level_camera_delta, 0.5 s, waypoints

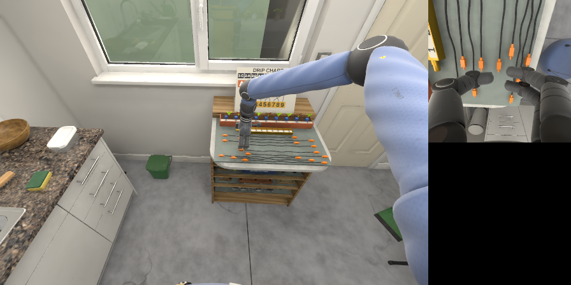R 161 790 735, -1 100 0, -4 0 -100, 21, tips 0 -23 159, 15 21 160, -15 21 160. Base. Camera 1712, 0 73 68, 100 0 0

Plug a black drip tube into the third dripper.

R508560504500501500499t500500500i500500500m500500500 B500500500
